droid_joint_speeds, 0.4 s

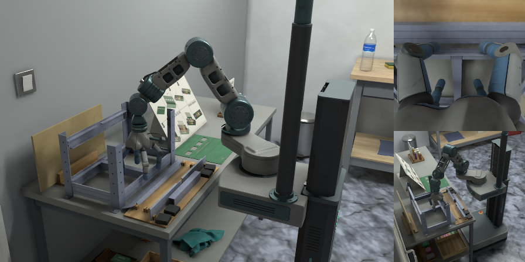R joints 35 -65 26 112 0 42 -15, 510 88 65, 0 0 -100, 70 71 0, 116, tips 0 -67 158, 68 0 158, 0 69 158, -68 0 158. Torso joints 584. Base. Camera -261 1275 791, 38 -84 -38, -91 -42 1

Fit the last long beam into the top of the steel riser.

[-0.01, 0.01, 0.09, 0.01, 0.00, -0.11, 0.00, 0.40, 0.000, 0.017, 0.000, -0.021, 0.000, 0.000, 0.000, -0.022, 0.000, 0.023, 0.000, 0.000, 0.000, 0.000, 0.000, 0.000]
